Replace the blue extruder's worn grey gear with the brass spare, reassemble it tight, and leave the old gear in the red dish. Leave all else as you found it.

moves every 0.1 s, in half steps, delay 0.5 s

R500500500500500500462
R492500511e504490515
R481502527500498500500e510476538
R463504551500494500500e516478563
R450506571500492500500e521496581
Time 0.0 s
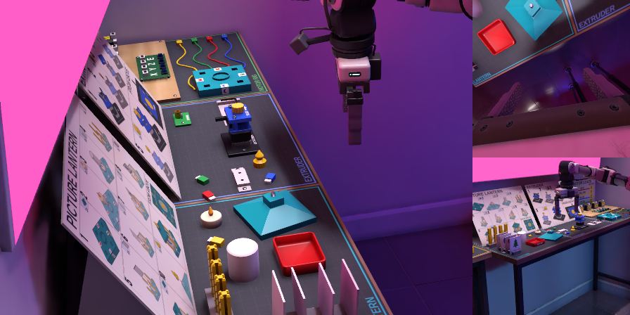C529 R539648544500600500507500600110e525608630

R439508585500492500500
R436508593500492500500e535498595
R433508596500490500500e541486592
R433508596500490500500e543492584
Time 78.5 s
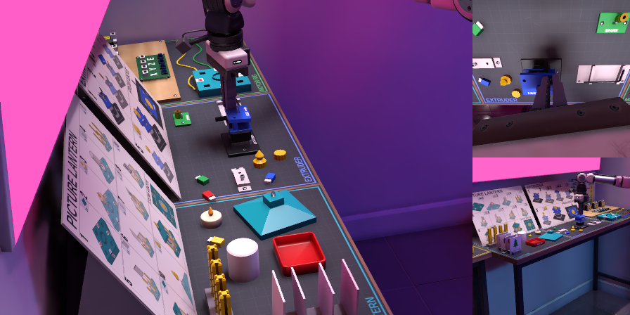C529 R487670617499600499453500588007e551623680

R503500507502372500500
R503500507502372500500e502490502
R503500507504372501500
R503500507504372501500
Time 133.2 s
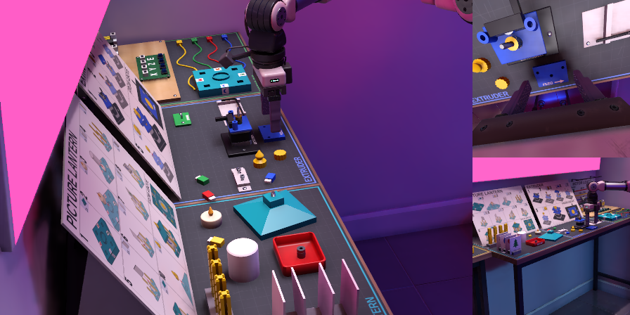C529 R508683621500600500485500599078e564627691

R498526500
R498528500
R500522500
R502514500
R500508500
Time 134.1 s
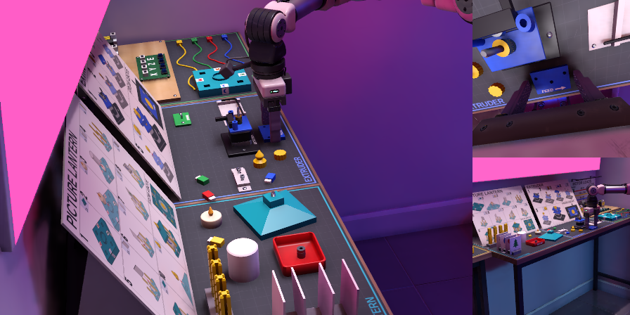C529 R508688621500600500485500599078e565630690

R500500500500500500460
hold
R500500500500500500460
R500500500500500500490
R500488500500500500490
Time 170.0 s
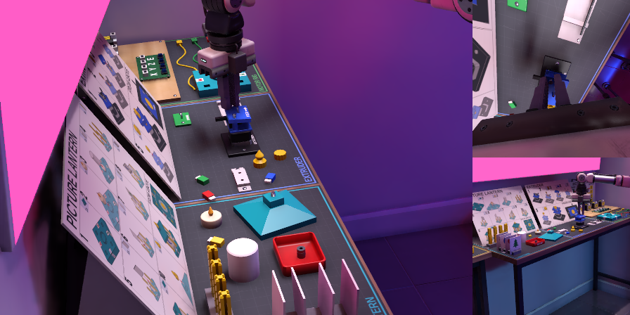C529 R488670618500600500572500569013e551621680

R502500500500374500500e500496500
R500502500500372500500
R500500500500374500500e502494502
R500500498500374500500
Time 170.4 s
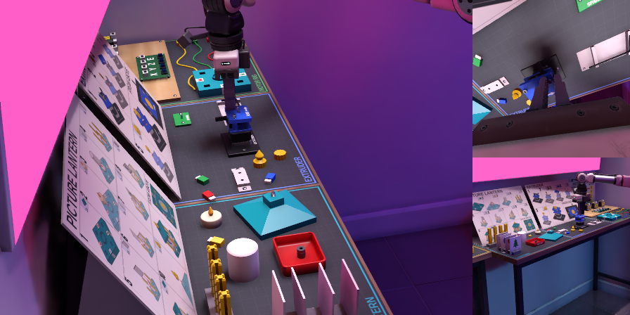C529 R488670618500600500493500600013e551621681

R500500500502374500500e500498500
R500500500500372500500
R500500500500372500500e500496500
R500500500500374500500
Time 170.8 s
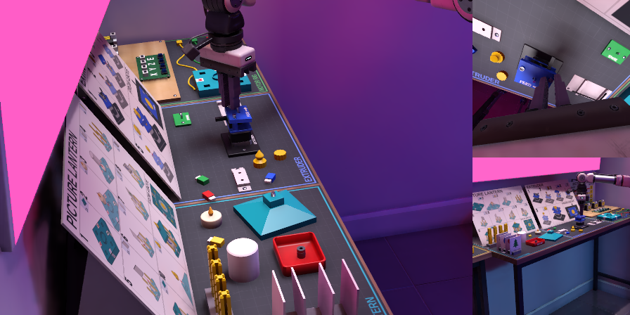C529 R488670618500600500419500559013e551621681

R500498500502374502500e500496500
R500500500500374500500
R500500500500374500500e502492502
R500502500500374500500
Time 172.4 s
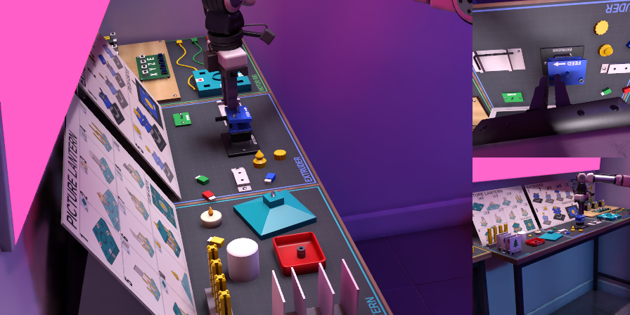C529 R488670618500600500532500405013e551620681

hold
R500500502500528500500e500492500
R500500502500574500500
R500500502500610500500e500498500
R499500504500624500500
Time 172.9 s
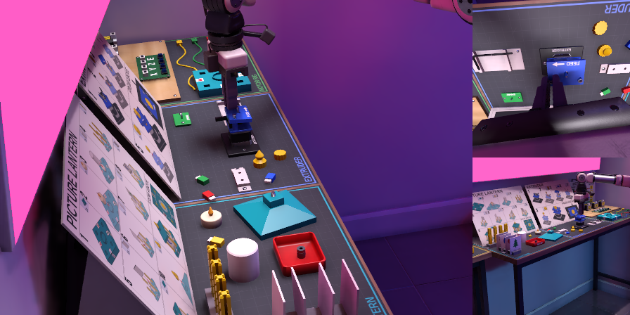C529 R488670618500600500533500406007e551621681

R499500504502628500500e500498500
R499500504502630500500e500498500
R499500506500630500500e500496500
R499500506500628498500
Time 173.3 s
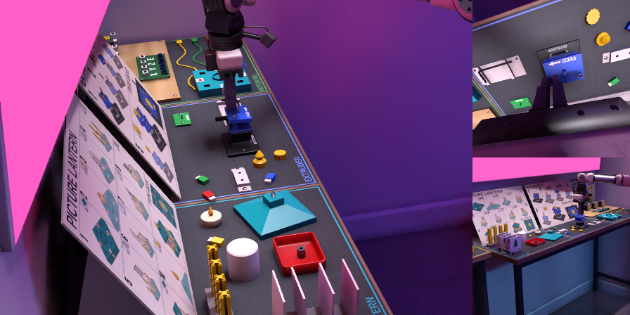C529 R488670617500600499502499400007e551620681

R499500506500628498500e502496502
R501500506502628498500
R501500506502630498500
R501500506502630498500e500496500
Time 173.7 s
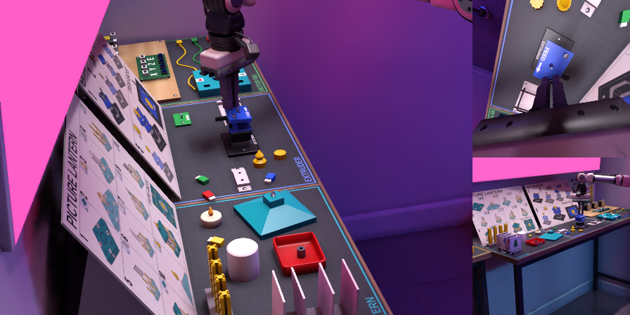C529 R488670617500600499425499433007e551620681

R503500507500628498500
R503500507500628498500e500496500
R503500507500628498500
R503500507500628498500e500498500
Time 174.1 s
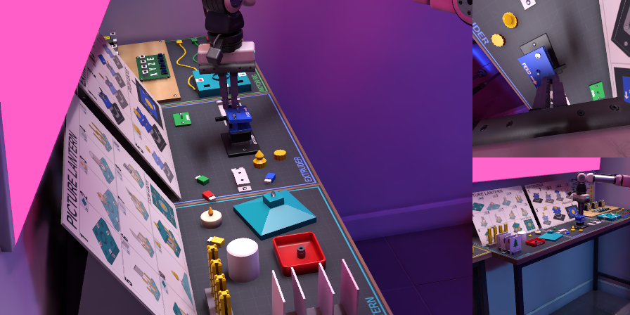C529 R488670617500600499401500514007e551620681

R503500505500628498500
R503500505500628498500e500498500
R503500505500628498500
R503500505500628498500e500500500
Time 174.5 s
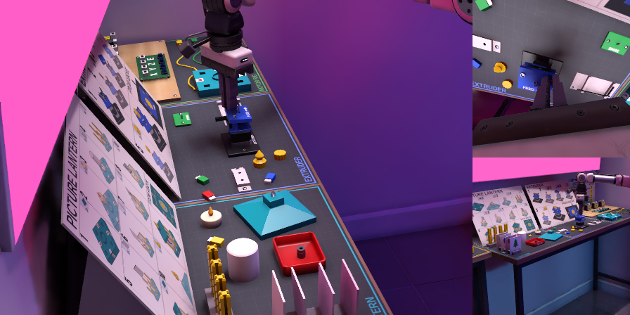C529 R487670617499600499447500585007e551621681

R504500503498630498500
R504500503498630498500e500500500
R502500502498628498500
R502500502500628498500e500498500
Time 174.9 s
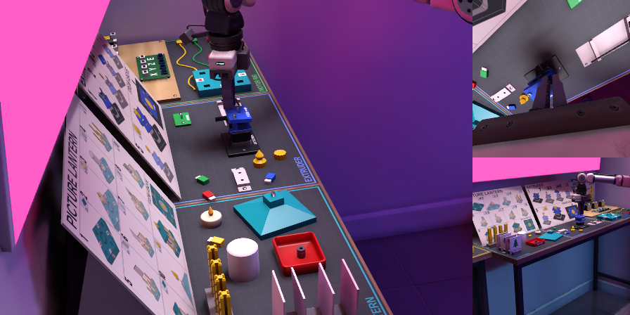C529 R487670618499600500531501595007e551621681

R502500502500602498500
R500500502500554500500
R500500502500516500500
hold
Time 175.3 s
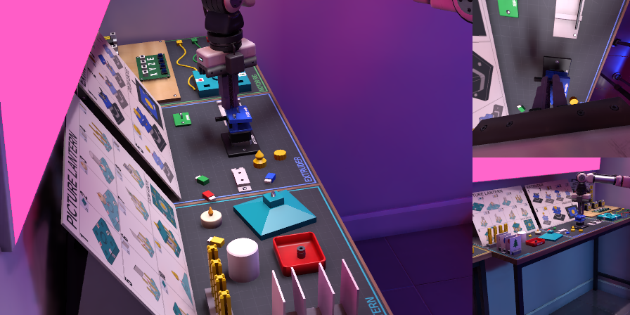C529 R487670618500600499593501537007e551622681

hold
R500500500502500500510
R500500500502500500506
hold
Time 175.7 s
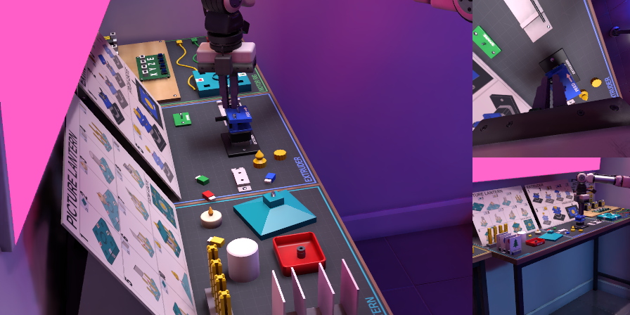C529 R488670618500600499598500481007e551622680

hold
R500500500500472500500
R500500500500426500500e502494502
R500500500500390500500
R500500500500376500500e502492502
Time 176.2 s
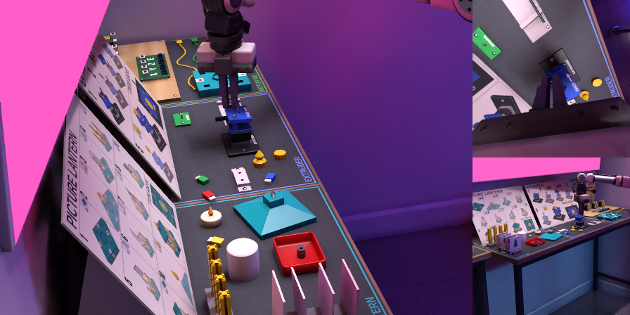C529 R488670618500600500598500480009e551622680

R500500500500374500500
R500500500500374500500
R500500500500374500500e500498500
R500500500500374500500
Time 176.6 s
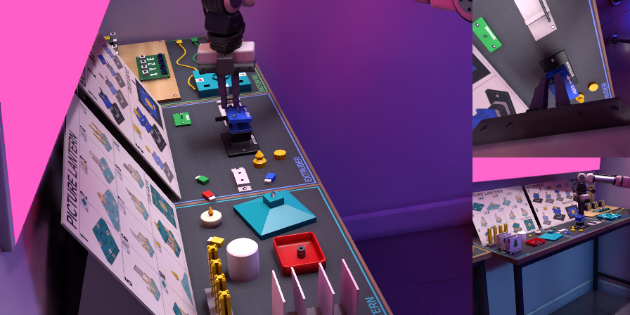C529 R488670618500600500600500501013e551622680

R500500502502372500500e500494500
R500500500500372500500
R500500500500374500500e500498500
R502500500500374500500
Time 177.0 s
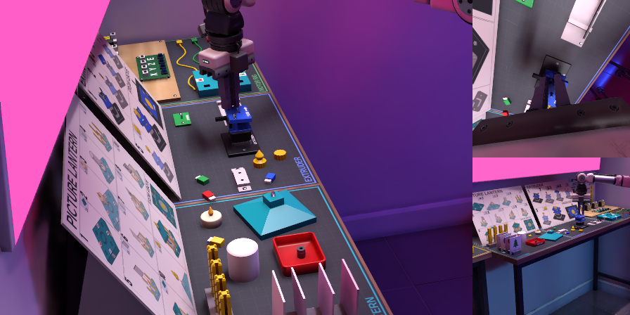C529 R488670618500600500564500577013e551621681

R500500500502374500500e500496500
R500500500500372500500
R500500500500374500500e502492502
R500500500500374500500
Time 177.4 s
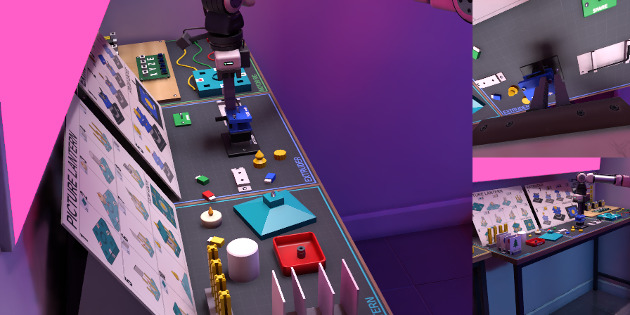C529 R488670618500600500482500598013e551621681

R500500500502374500500e500496500
R500500498500372500500
R502500500500372500500e500496500
R500502500500374500500
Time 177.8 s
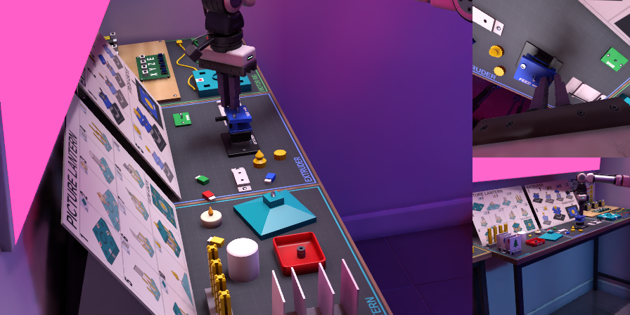C529 R488670618500600500413500550013e551621681

R500500500500374502500e502492502
R500500500500374500500
R502498500500374500500
R500498500500372500500e500498500
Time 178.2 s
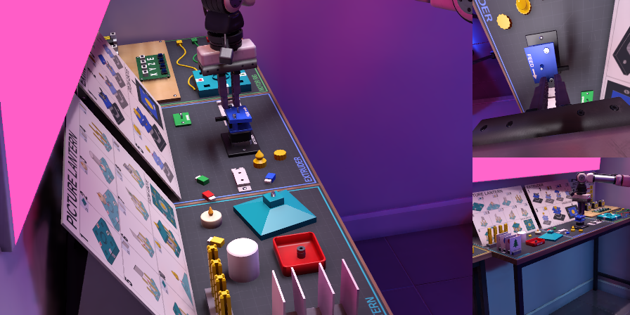C529 R488670618500600500406500466013e551620681

R500500500500398500500
R500500500500446500500
R500502500500484500500
R500500500
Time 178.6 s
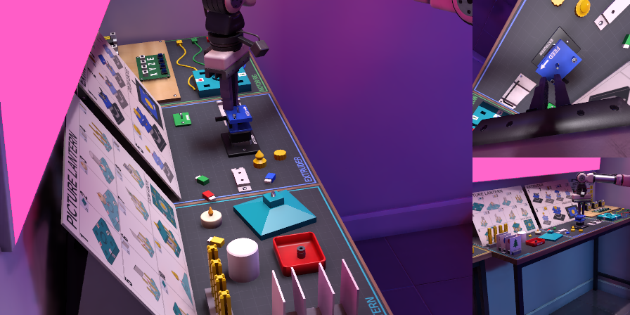C529 R488671618500600500466500406013e551620681

hold
hold
hold
R500500500500500500487
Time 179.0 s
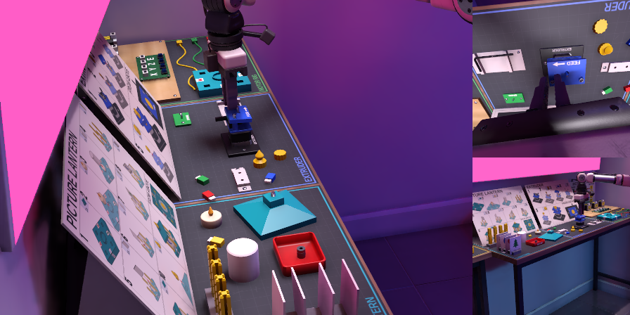C529 R488670618500600500532500405013e551620681

hold
hold
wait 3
R500500502500526500500
R500500502500572500500
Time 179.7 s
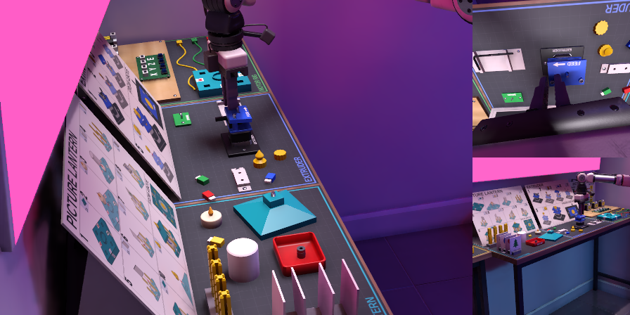C529 R488670618500600500532500405013e551620681

R500500502500610500500e500498500
R499500504500626500500
R499500504502630500500e500498500
R499500506502630498500e500500500
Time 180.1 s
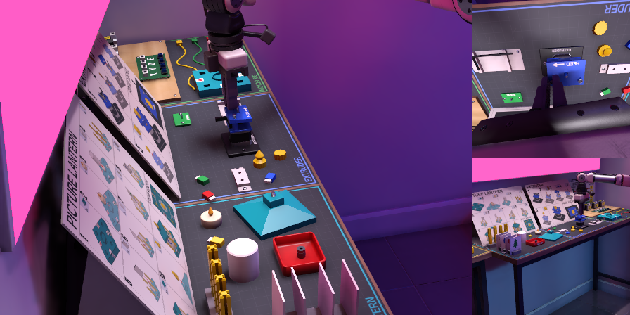C529 R488670618500600499532499405007e551620681

R499500506500628498500e500498500
R499500506500628500500
R499500506502628500500e500498500
R501500508502630498500
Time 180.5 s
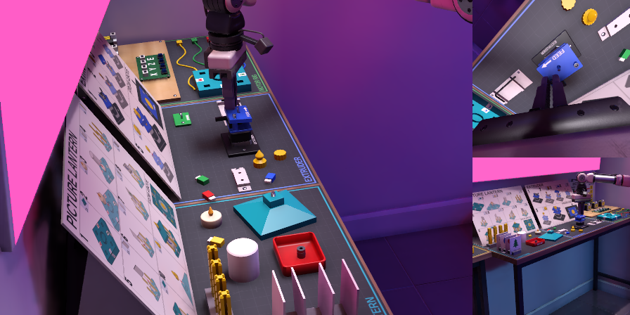C529 R488670617500600499461499408007e551620681

R501500508502630498500e502494502
R501500508500628498500e500498500
R503500509500628498500e500498500
R503500507500628498500e500498500
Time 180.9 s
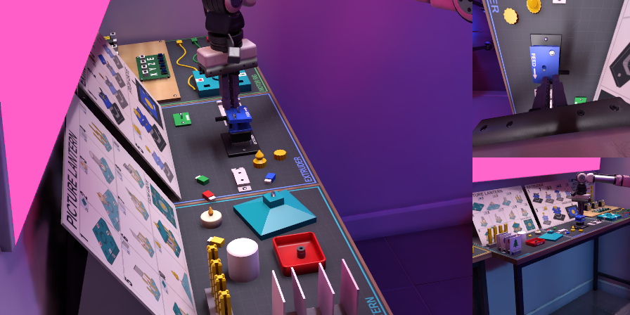C529 R488670617499600499404499471007e551621681

R503500507503630496500
R505500507501628496500e500500500
R505500507500628498500
R505500505500628498500e500498500
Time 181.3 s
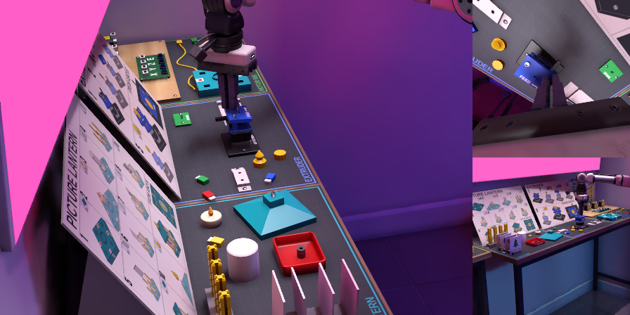C529 R487670617499600499416500554007e551621681

R505500505501628496500
R506500503500628498500e500500500
R504500503500628498500e500500500
R504500503500628498500
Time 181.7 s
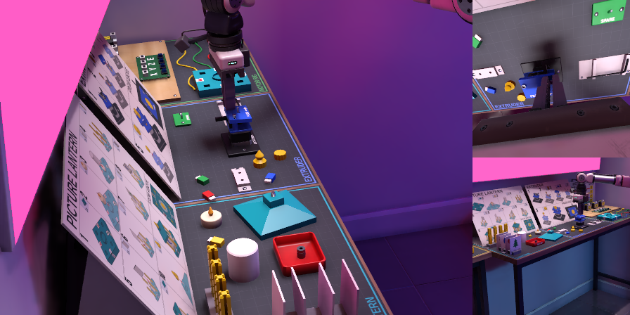C529 R487670617499600499488501599007e551621680

R504500503498628498500e500500500
R502500502498628500500
R502500500500602500500
R500500500500556500500
